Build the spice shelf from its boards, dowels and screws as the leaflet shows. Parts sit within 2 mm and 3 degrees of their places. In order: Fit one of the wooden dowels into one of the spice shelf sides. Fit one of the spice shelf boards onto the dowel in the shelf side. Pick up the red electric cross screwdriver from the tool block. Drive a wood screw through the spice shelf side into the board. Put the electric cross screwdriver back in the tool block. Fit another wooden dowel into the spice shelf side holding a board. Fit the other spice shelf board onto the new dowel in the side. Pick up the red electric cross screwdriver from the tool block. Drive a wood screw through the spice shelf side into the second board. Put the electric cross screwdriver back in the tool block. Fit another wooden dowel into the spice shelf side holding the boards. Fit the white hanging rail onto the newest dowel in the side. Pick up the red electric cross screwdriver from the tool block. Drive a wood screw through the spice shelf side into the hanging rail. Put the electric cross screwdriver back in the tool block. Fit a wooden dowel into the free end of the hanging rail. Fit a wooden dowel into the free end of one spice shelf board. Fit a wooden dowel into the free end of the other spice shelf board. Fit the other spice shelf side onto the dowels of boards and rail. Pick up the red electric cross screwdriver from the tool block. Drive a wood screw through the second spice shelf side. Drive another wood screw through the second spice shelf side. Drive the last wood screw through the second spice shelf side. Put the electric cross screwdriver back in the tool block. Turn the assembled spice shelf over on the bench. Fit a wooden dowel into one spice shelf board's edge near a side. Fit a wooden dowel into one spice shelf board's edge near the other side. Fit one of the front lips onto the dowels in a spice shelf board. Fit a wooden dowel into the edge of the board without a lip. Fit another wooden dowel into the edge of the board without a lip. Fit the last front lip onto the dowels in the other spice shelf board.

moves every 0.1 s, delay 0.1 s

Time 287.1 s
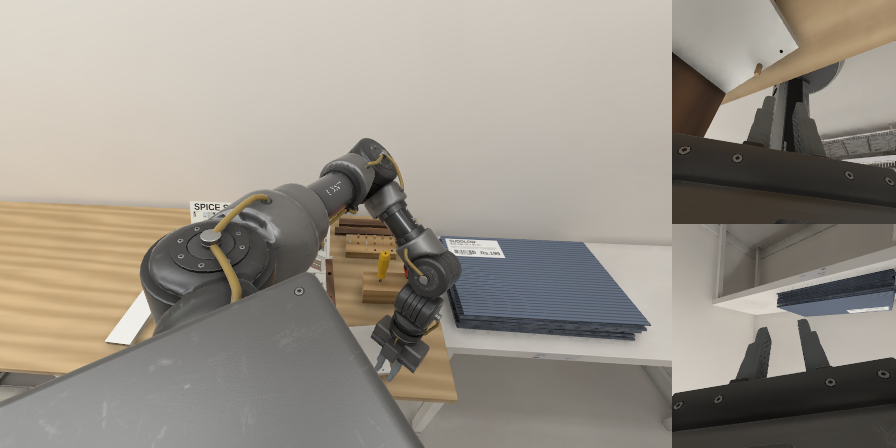C542 R614650239553559561416524549032e593614129 L526674312476594476572500431022e513575370 E561542

R494492506490490506500 L509503483
R494493505491491506500 L509506484
R494493505490491506500 L509507485
R490493510488486509500 L508507486
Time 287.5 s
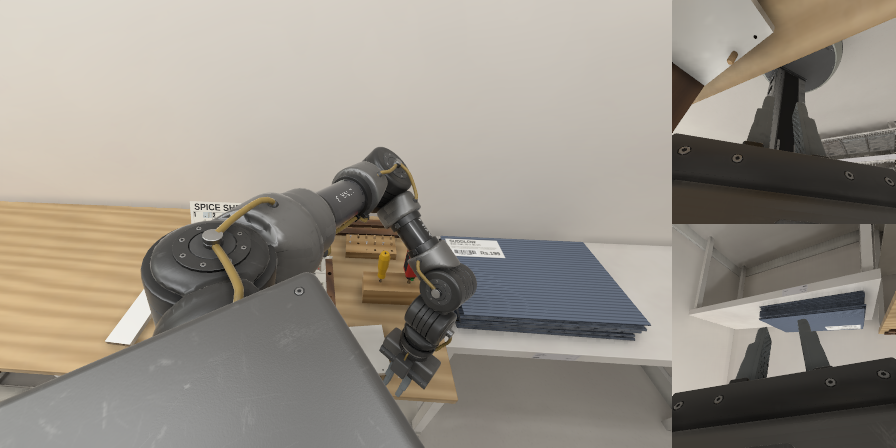C542 R611647242542568560410524537032e608599135 L529676306476594476572501431022e518577367 E561542

R486490516484480512500e542444559 L507507487
R483491520481477515500e534449559 L505506490
R481493522481475515500e522461556 L503504496
R481496521484477514500
